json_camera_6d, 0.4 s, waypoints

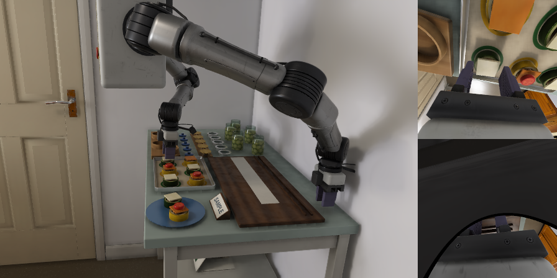R 363 190 997, -4 96 29, 16 29 -94, 26. L -164 59 1299, -9 96 27, 28 29 -92, 52. Base. Camera 495, 4 -96 -29
{"right": {"position": [0.363, 0.190, 0.997], "rotation": [0.987, -0.009, 0.162, 0.158, 0.290, -0.944], "gripper": 0.026}, "left": {"position": [-0.164, 0.059, 1.299], "rotation": [0.956, 0.003, 0.294, 0.281, 0.287, -0.916], "gripper": 0.052}, "base": [0.000, 0.000, 0.000]}

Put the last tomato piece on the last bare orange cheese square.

{"right": {"position": [0.304, 0.136, 1.029], "rotation": [0.987, -0.008, 0.162, 0.158, 0.291, -0.944], "gripper": 0.025}, "left": {"position": [-0.135, 0.034, 1.305], "rotation": [0.956, 0.003, 0.294, 0.280, 0.289, -0.915], "gripper": 0.060}, "base": [0.000, 0.000, 0.000]}
